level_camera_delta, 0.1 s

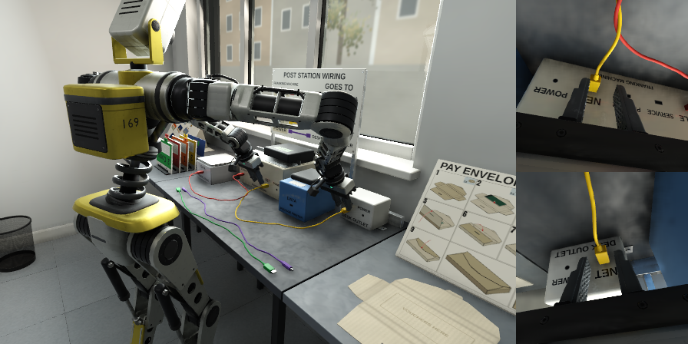R 298 419 949, 40 86 31, -60 0 80, 33. L 8 413 1170, 38 87 30, -61 0 79, 33. Base. Camera 1248, 1 31 95, 100 -2 0

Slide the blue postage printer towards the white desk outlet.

R486477490500500500500 L461484501500481500500 B500500500
